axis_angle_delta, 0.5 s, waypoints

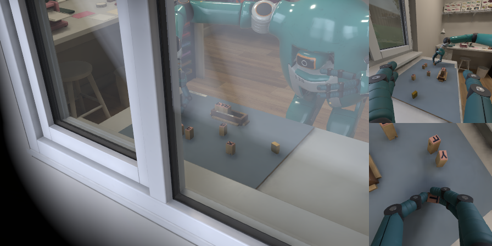R 589 -298 805, 36 36 -86, 87 -46 17, 10, tips 0 -13 143, 12 7 142, -12 20 147. L 481 168 989, 33 -94 -7, -95 -32 -2, 126, tips 0 75 145, 12 -74 147, -12 -74 147. Camera 1596 551 1521, -67 -55 -50, -61 79 -5

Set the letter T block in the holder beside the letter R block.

right position: 0.0 0.0 1.9; gripper: 0.1; thumb: 0.0 0.0 0.1; index: 0.0 0.8 0.3; middle: 0.0 -0.8 -0.2
left position: 0.0 0.0 0.0
